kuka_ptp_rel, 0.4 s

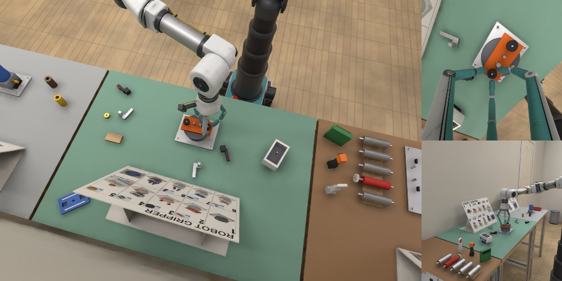R joints 75 35 -90 107 74 -85 -113, 546 -94 78, 0 0 -100, -100 -9 0, 31, tips 0 -22 199, 19 11 199, -18 11 200. Torso joints 413. Base. Camera 924 12 875, -38 -9 -92, -29 96 2

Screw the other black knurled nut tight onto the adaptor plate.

PTP_REL {A1 -0.17, A2 -0.04, A3 0.22, A4 -0.11, A5 -0.01, A6 -0.11, A7 1.78}
GRIP(23.2)
SET_thumb({thumb_x 0.0, thumb_y 4.1, thumb_z 0.0})
SET_index({index_x -3.7, index_y -2.9, index_z 0.2})
SET_middle({middle_x 3.5, middle_y -2.7, middle_z 0.0})
